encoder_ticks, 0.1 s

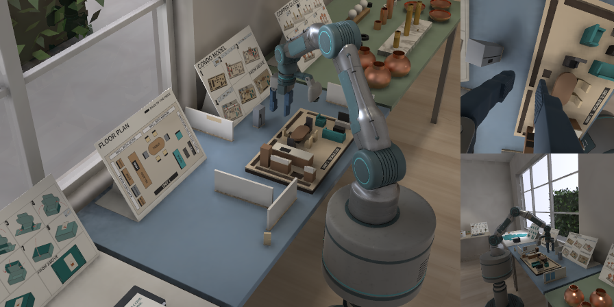R joints 35 37 90 0 53 -124, 520 -347 118, -1 0 -100, -100 2 1, 41. Torso joints 118. Base. Camera -412 1600 1463, 42 -69 -58, -86 -51 -1
2450,2471,3074,2047,2650,635,41,118,0,0,2048

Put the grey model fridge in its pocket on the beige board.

2450,2473,3070,2048,2650,637,41,118,0,0,2048
